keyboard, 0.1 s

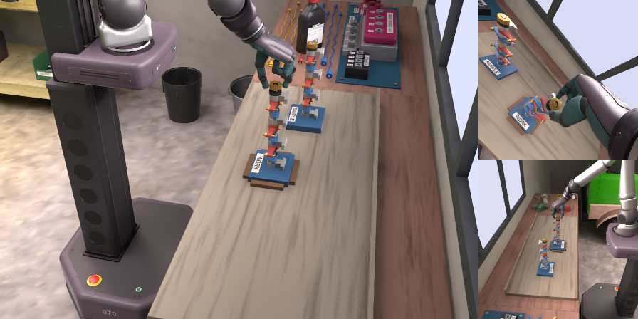R 83 583 1092, -1 100 0, 100 1 9, 18, tips 15 24 124, 15 69 125, 7 45 63, -10 43 56, -22 41 51. Base. Camera 864, 0 59 81, 100 0 0

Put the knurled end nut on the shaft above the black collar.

> d1 q11 z3 index 0 -2 0 middle 0 -1 2 ring 0 -1 4 little 0 -1 5
